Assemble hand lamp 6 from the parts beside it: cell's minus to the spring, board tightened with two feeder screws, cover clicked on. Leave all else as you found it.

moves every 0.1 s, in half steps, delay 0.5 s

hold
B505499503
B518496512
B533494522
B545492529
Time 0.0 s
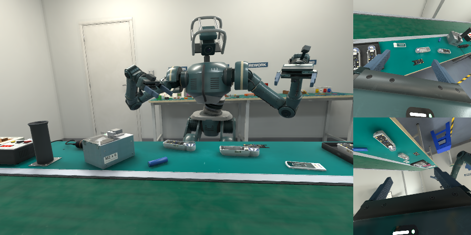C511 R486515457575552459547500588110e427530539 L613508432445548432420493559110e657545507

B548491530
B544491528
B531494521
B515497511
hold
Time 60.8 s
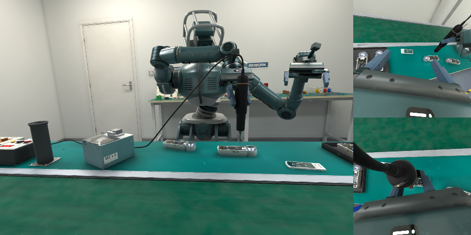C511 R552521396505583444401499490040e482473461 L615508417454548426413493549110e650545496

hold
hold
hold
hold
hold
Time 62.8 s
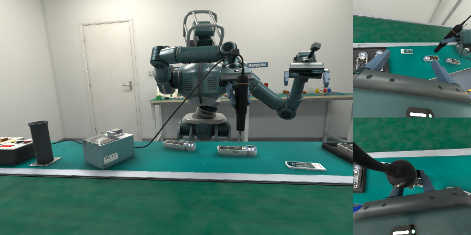C511 R552521396505583444401499490040e482473461 L615508417454548426413493549110e650545496

hold
hold
hold
hold
hold
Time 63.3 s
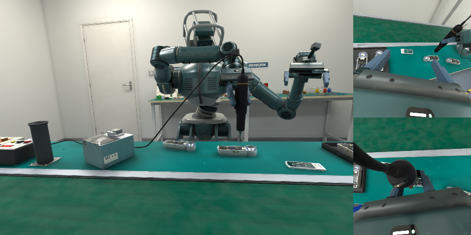C511 R552521396505583444401499490040e482473461 L615508417454548426413493549110e650545496

hold
hold
hold
hold
hold
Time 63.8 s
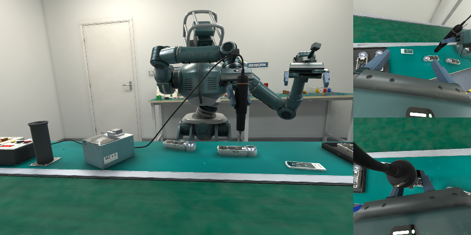C511 R552521396505583444401499490040e482473461 L615508417454548426413493549110e650545496

hold
hold
hold
hold
hold
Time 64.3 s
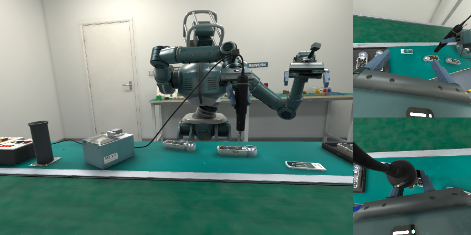C511 R552521396505583444401499490040e482473461 L615508417454548426413493549110e650545496

hold
hold
hold
hold
hold
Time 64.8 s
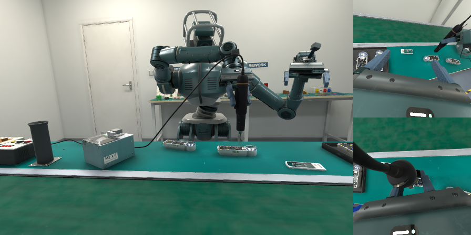C511 R552521396505583444401499490040e482473461 L615508417454548426413493549110e650545496

hold
hold
hold
hold
hold
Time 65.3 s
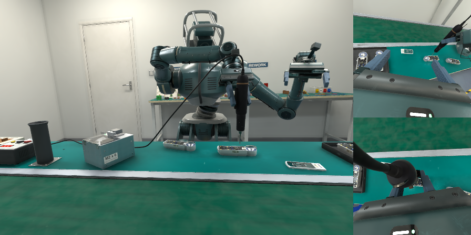C511 R552521396505583444401499490040e482473461 L615508417454548426413493549110e650545496

hold
hold
hold
hold
hold
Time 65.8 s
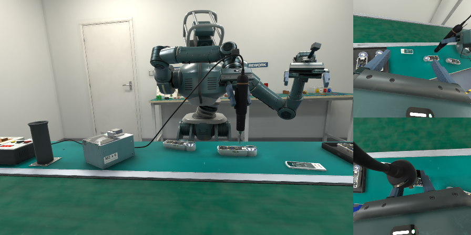C511 R552521396505583444401499490040e482473461 L615508417454548426413493549110e650545496

hold
hold
hold
hold
hold
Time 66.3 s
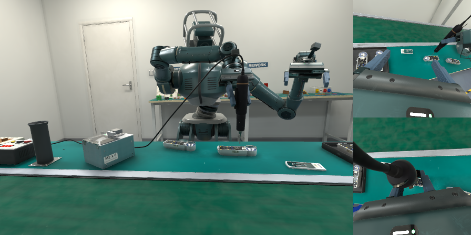C511 R552521396505583444401499490040e482473461 L615508417454548426413493549110e650545496

hold
hold
hold
hold
hold
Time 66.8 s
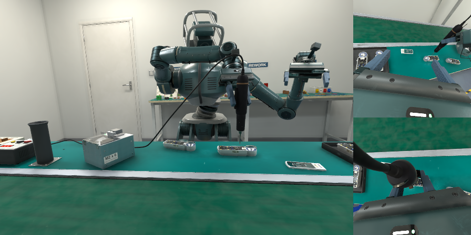C511 R552521396505583444401499490040e482473461 L615508417454548426413493549110e650545496

hold
hold
hold
hold
hold
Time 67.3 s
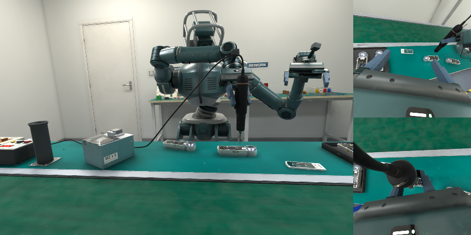C511 R552521396505583444401499490040e482473461 L615508417454548426413493549110e650545496

hold
hold
hold
hold
hold
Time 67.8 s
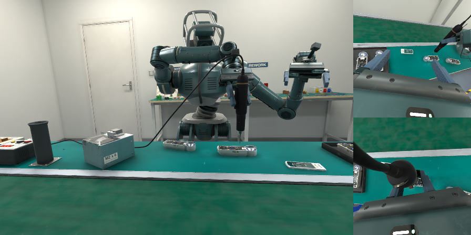C511 R552521396505583444401499490040e482473461 L615508417454548426413493549110e650545496

hold
hold
hold
hold
hold
